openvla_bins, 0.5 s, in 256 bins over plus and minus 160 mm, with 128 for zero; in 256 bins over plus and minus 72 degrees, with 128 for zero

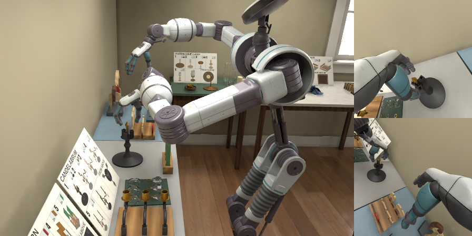R -218 -280 1956, -3 93 37, -81 19 -56, 119, tips 21 -14 152, 30 130 154, 6 130 154. L -245 12 1671, -5 93 38, 93 -9 35, 63, tips 22 -16 153, 33 -100 154, 10 -101 154. Base. Camera 1653, 4 -93 -37

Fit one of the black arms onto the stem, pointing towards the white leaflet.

128 128 128 128 128 128 255 128 128 128 128 128 128 128 128 128 129 99 77 120 169 136 172 128 133 128 128 124 128 128 124 128 128 128 128
